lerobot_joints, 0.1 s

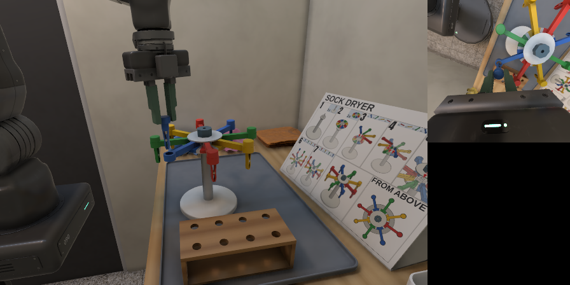R joints 3 12 95 0 73 -123, 429 -85 286, 0 0 -100, 87 50 0, 22. Torso joints 473. Base. Camera 461 -539 396, 13 92 -36, 99 -16 -4
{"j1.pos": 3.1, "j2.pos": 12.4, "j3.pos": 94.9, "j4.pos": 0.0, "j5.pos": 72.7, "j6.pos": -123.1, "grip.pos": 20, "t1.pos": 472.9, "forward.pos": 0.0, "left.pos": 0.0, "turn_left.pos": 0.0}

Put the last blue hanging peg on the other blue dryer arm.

{"j1.pos": 3.3, "j2.pos": 13.5, "j3.pos": 96.0, "j4.pos": 0.0, "j5.pos": 70.4, "j6.pos": -123.3, "grip.pos": 0, "t1.pos": 472.9, "forward.pos": 0.0, "left.pos": 0.0, "turn_left.pos": 0.0}
